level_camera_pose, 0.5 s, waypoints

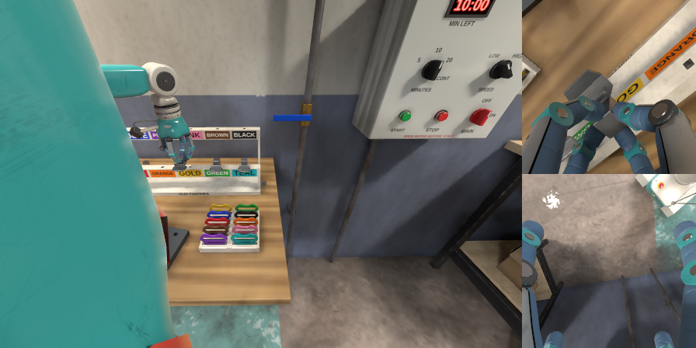R 503 -64 -1, 0 100 0, -58 0 82, 126, tips 0 -73 123, 72 0 123, 0 72 123, -72 0 123. L -241 294 506, -1 100 1, -100 -1 0, 13, tips 0 13 122, 13 0 122, 0 -13 122, -15 0 122. Base. Head 55 35. Camera 456, 0 57 82, 100 0 0
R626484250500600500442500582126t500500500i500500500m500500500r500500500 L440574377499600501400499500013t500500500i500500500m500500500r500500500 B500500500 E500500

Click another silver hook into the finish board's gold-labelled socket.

L441574386499600501400499499000t500468473i459500457m500540458r541500458
